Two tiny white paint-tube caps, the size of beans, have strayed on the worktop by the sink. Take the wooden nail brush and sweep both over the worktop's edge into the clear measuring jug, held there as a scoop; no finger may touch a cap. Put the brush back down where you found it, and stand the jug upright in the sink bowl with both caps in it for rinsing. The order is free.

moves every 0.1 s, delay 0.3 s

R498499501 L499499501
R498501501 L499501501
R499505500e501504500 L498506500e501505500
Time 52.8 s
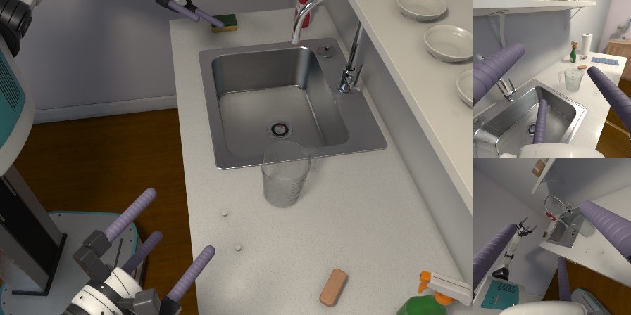C553 R473635323555507583583504445116e342655270 L484647477577507436437487423116e357657575

R499512500e501511500 L498512500e501513500
R499517500e501517500 L499518501e501517500
R499522501e500519500 L499522501e501518500
R498524501e500520500 L499524500e501519500
R498521501e500519500 L499521500e501519500
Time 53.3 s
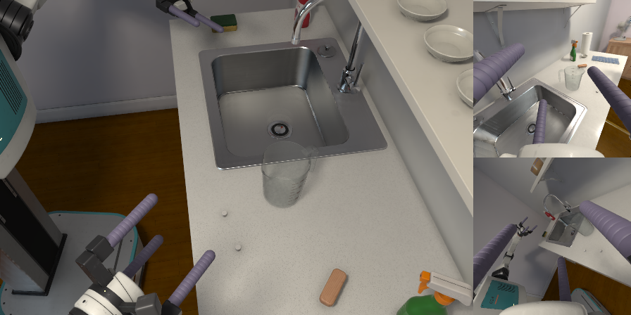C553 R473640323555507583583504445116e342658270 L484651477577507436437487423116e357661575

R498518500e501517500 L499519501e501518500
R499517500e501515500 L498516501e501516500
R499516501e501515500 L498516501e501515500
R498515501e501515500 L499516500e502516500
R498516500e501516500 L499516500e502517500
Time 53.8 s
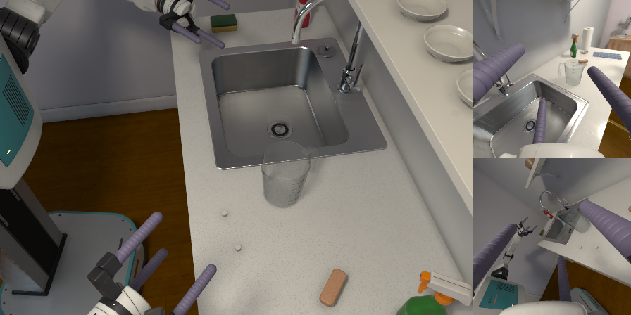C553 R473652323555507583583504445116e342670270 L484664477577507436437487423116e357672575

R499518500e501516500 L499517501e501517500
R499517501e501516500 L499518501e501516500
R499516501e501516500 L499517501e501516500
R498516501e501516500 L498516500e501516500
R498515500e501514500 L499515500e501515500
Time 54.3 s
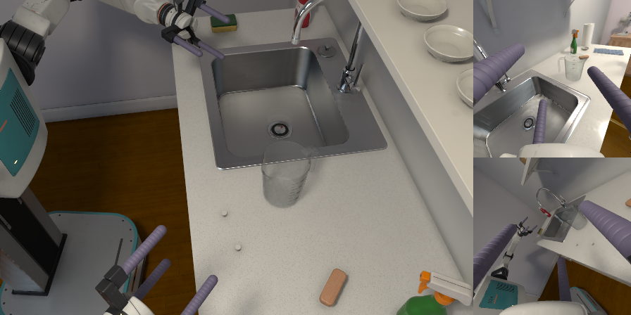C553 R473662323555507583583504445116e342680270 L484674477577507436437487423116e357682575

R499513500e501512500 L499514500e502513501
R499512501e502513500 L499512501e501514500
R499508501e502511500 L499509501e502512500
hold
hold
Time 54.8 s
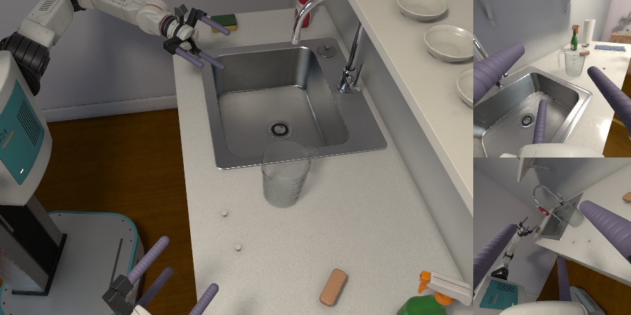C553 R473671323555507583583504445116e342689270 L484683477577507436437487423116e357691575

R498500501
hold
hold
L501500495502499500460
L503500490503499501460
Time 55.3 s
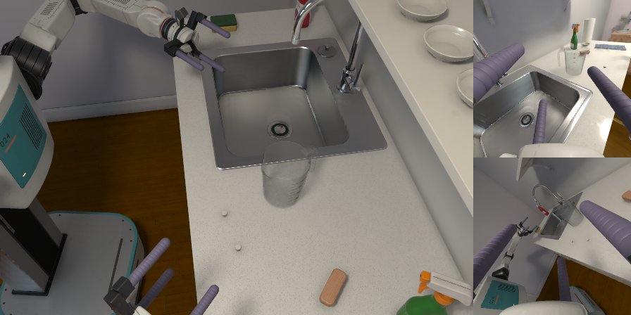C553 R473673323555507583583504445116e342692270 L484684477577507436437487423116e357695575

L505500485505498502460
L506500483506498502460
L506499482506498502471e521474495
R498499500 L508499480508497502500e526473492
L512500472511495503500e537468487
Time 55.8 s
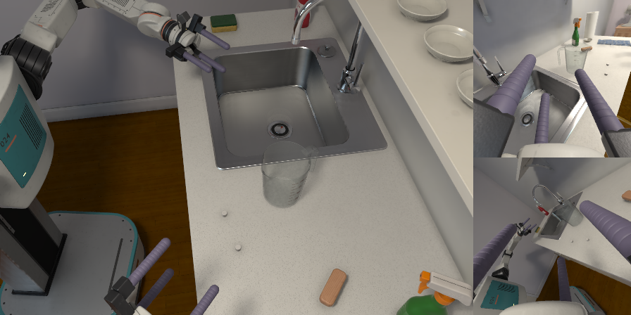C553 R473673323555507583583504445116e342692270 L487685471578513439439491421062e364685574

L514499465512495503500e546466480
L515500462513495504500e550468474
L515500462514494504500e551471469
L514500463514494504500e550474464
L513499464514494504500e549478460
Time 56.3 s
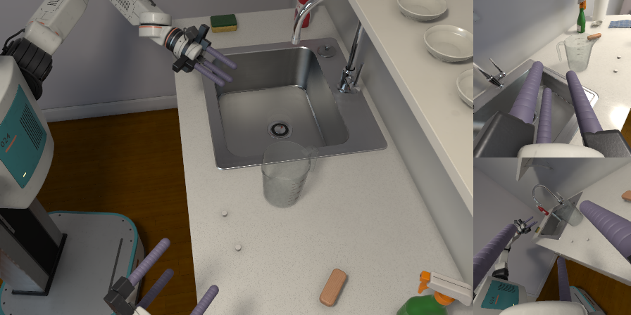C553 R473673323555507583583504445116e342693270 L493685456581528448445503417046e379672568

L513499464514494504500e547482456
L514499465514495504500e544486453
L514499466513495504500e540489451
L513499467513494503500e537492448
L513499468513494503500e534495446
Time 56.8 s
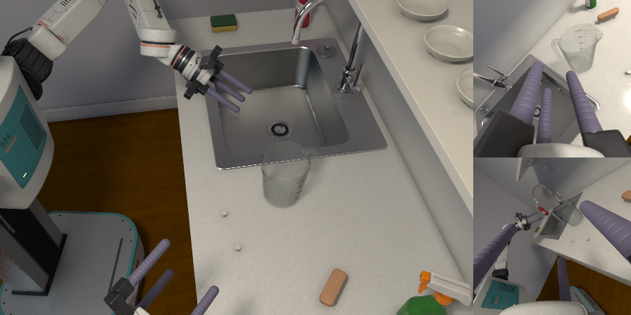C553 R473673323555507583583504445116e342693270 L502685435582546467453522415046e406658548

L513499468513495504500e530497444
L513500468513495504500e522491441
L513500469513495503500e517491440
L513498470513495502500e515498441
L513500472512495503500e513504440
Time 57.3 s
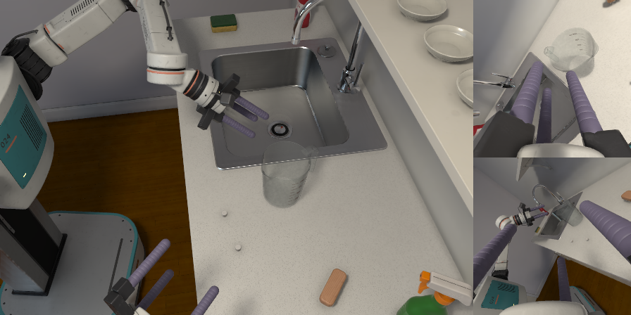C553 R473673323555507583583504445116e342693270 L511686413580560491459542419046e427653512

L513502473512495503500e508505440
L513503475511496503500e503503441
L512503477511496503500e498502441
L512504480510496502500
L512506484510496501500
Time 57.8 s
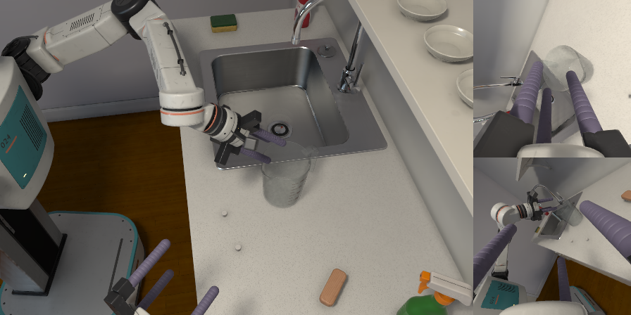C553 R473673323555507583583504445116e342693270 L519687397575565513463558427046e433652479

L513508488509497502500
L511509493507498501500
L507509500505498500500
L504506504
hold
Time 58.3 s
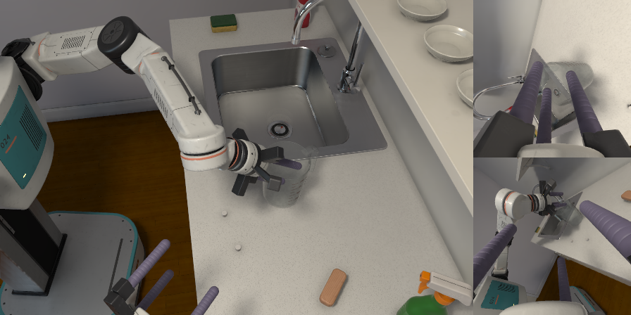C553 R473673323555507583583504445116e342693270 L526691388570565529464568436046e429655455

L499499503500500500500
hold
hold
L501502502
L504507503
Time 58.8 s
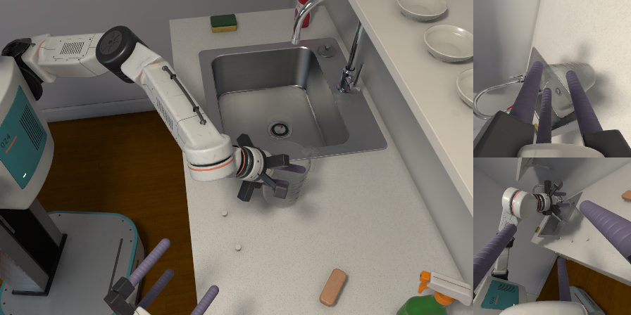C553 R473673323555507583583504445116e342693270 L527693388569564532465570438046e429658450

L507515504
L511523506
L513526507
L513526507
L510521506
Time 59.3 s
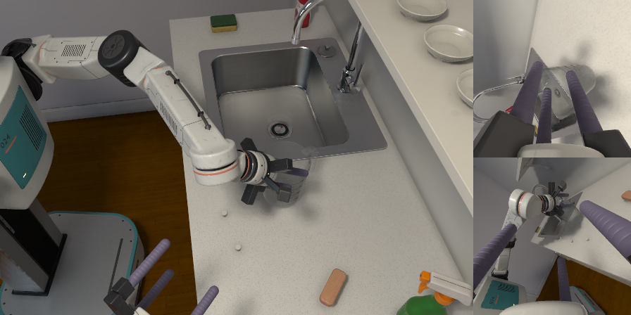C553 R473673323555507583583504445116e342693270 L530699389569564532465570438046e429661450

L507515505
L503508503
hold
hold
L498499502500500500460
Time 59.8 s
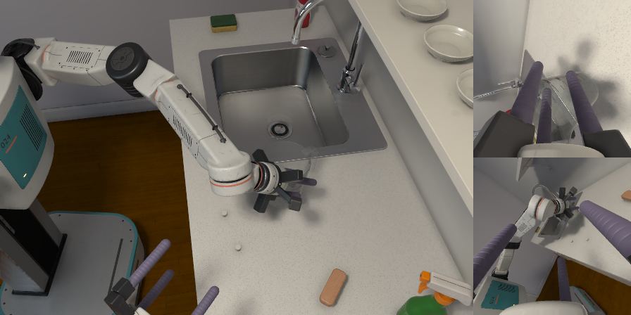C553 R473673323555507583583504445116e342693270 L537711391569564533465570438046e432669449

L499499502500500500460
L499499502500500500460
L498499501500500500460
L498499501
hold
hold
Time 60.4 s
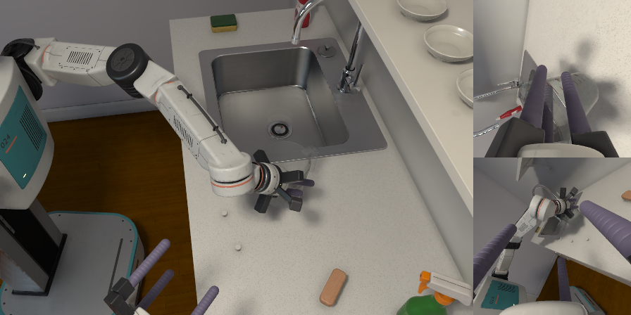C553 R473673323555507583583504445116e342693270 L537711391569564533465570438017e432669449

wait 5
L498498503
L497498503
hold
hold
hold
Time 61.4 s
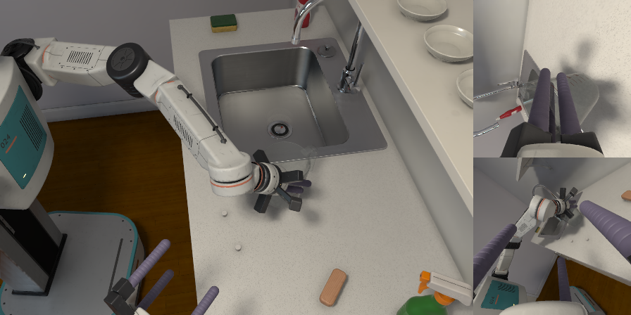C553 R473673323555507583583504445116e342693270 L537711392569564532465570438015e432669449

L497492501500502500500
L494484500500504500500
L488473498500506500500
L482466495500509500500
R501500502498501500500 L473469493500511500500
R505502503497501500500 L466477491500513500500
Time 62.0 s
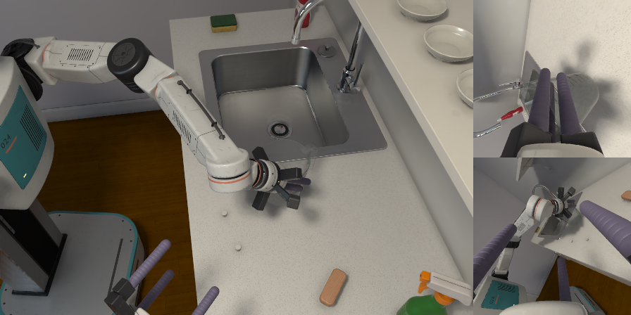C553 R473673323555507583583504445116e342693270 L536708391571564530463570439015e432667452

R512505504494502501500 L461486489500513500500
R520509504490503502500e515472501 L456494488501513501500e500492524
R525511505488504502500e518469503 L452498486501514501500
R533515506485505503500 L449499485500515500500
R534513507484505503500 L446499485500515501500
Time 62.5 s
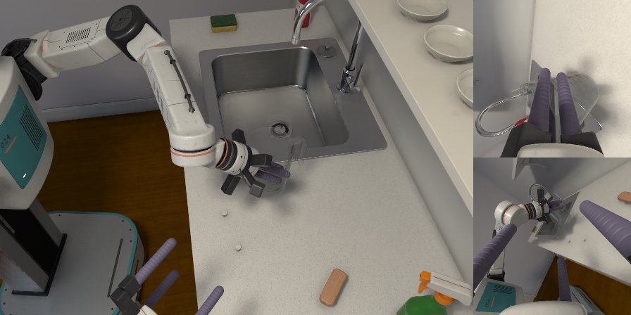C553 R476675324556512582582501443116e344688270 L520695386576564514451570448015e432654468

R533514506483506503500 L445500485500516501500
R532514505483506503500 L446500484500516501500
R531514505483506503500 L446499484501516500500
R531513504483506503500 L445499484501516500500
R531512503483506503500 L445500484500516501500
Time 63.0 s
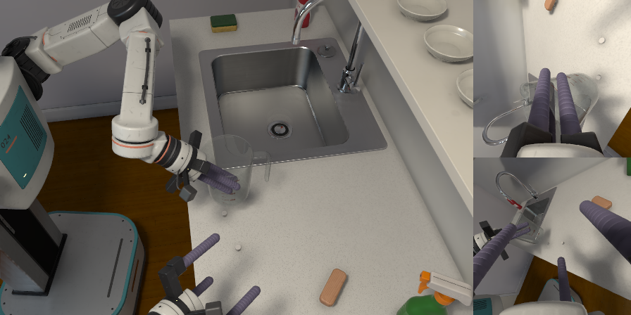C553 R493682326561536571578490438116e356669273 L492694378577564492438570465015e432650481

R531512503483506502500 L445500484500516501500e502505502
R531512503483506502500 L444500485500516500500e502505499
R530512503484507503500 L445502484500515500500e502504497
R530512503484506502500 L447507484500515500500e503506493
R530511502483506502500 L453516484500515500500
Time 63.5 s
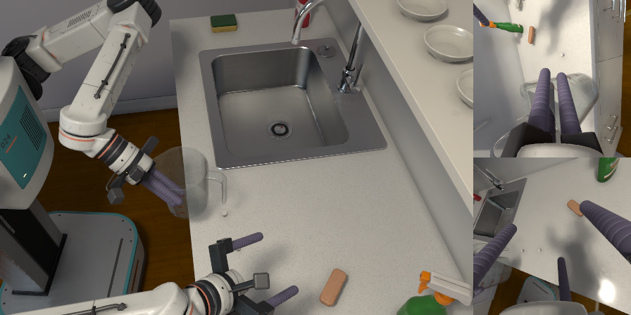C553 R511691328564559550573474437116e373649285 L462694368570564469430570485015e431649485

R530512502483506503500 L465529486500512500500
R530512502483506503500 L478540489500509501500
R530513501483506502500 L490548491500507501500
R530512502483506502500 L498552493500505500500
R529512502483506502500 L501553494500504499500
